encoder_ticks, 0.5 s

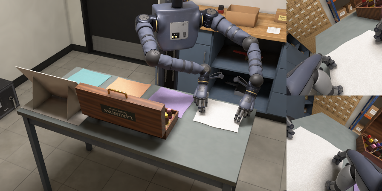R joints 76 6 -102 84 -141 89 -52, 568 27 822, 13 12 -98, 79 -61 3, 56, tips 15 12 125, 24 82 126, 6 83 126, -10 40 66, -22 39 59. L joints 73 33 -90 55 110 -40 -26, 687 182 820, -7 -16 -98, -79 61 -4, 56, tips 14 -11 124, 24 -82 126, 6 -83 126, -10 -40 66, -22 -39 59. Torso joints 673. Base. Camera 1916 -613 1885, -81 17 -56, 21 98 -1
2913,2112,886,3009,446,3065,1454,56,15,12,125,24,82,126,6,83,126,-10,40,66,-22,39,59,2882,2423,1024,2679,3296,1588,1750,56,14,-11,124,24,-82,126,6,-83,126,-10,-40,66,-22,-39,59,673,0,0,2048

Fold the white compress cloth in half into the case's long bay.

2910,2110,881,3005,443,3064,1455,56,15,11,125,24,82,126,6,83,126,-10,40,66,-22,39,59,2877,2422,1025,2677,3295,1591,1748,56,15,-11,124,23,-83,125,6,-82,125,-10,-40,66,-22,-39,59,673,0,0,2048
